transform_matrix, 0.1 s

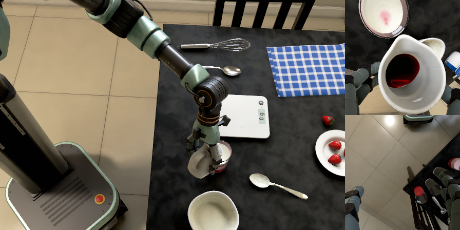R 657 -237 402, 0 0 -100, 0 100 0, 126, tips 0 -75 146, 12 74 147, -12 74 147. L 477 389 166, 31 -33 -89, 93 -9 36, 65, tips 0 42 146, 12 -40 147, -12 -40 147. Camera 699 64 1182, -34 31 -89, 67 74 0
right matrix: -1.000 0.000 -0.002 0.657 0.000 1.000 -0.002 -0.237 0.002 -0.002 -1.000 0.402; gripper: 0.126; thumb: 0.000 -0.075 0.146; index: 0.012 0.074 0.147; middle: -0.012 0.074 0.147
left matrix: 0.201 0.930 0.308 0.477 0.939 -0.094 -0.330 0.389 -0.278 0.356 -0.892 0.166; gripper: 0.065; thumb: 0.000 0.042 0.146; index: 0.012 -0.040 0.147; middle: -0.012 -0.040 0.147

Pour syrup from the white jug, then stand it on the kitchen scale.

right matrix: -1.000 0.000 -0.001 0.657 0.000 1.000 -0.001 -0.237 0.001 -0.001 -1.000 0.402
left matrix: 0.201 0.930 0.309 0.477 0.939 -0.094 -0.330 0.389 -0.277 0.356 -0.892 0.167; gripper: 0.050; thumb: 0.000 0.018 0.141; index: 0.012 -0.020 0.143; middle: -0.012 -0.019 0.143
